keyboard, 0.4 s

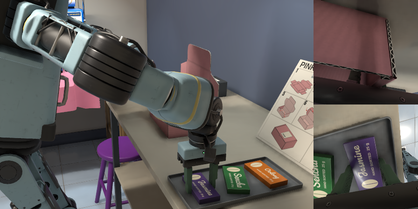R 107 476 731, 0 100 0, -96 0 -29, 54. L 49 470 1292, 49 86 16, -30 0 95, 17. Base. Camera 494, 0 33 94, 100 1 0

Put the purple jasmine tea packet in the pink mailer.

R> a1 r62 w20 x5 L> x1
